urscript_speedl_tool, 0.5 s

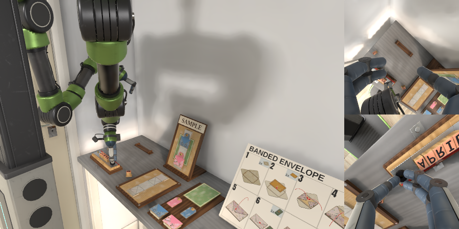R -289 672 1133, 1 100 0, -16 0 99, 5, tips 0 -12 146, 12 12 146, -12 9 147. L -242 391 1317, 20 94 28, 97 -14 -22, 51, tips 0 34 131, 12 -33 133, -12 -33 133. Base. Camera 727, 0 36 93, 100 0 0

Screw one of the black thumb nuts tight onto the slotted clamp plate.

speedl(in_tool([-0.001, -0.002, 0.000, 0.01, 0.01, 2.04]), a=5) # right
rq_move(255) # right
set_thumb([0.000, 0.000, 0.000]) # right
set_index([0.000, 0.000, 0.000]) # right
set_middle([0.000, 0.000, 0.000]) # right
speedl(in_tool([0.000, 0.001, 0.000, 0.00, 0.00, 0.00]), a=5) # left
rq_move(153) # left
set_thumb([0.000, 0.000, 0.000]) # left
set_index([0.000, 0.000, 0.000]) # left
set_middle([0.000, 0.000, 0.000]) # left
set_base([0.000, 0.000, 0.000])
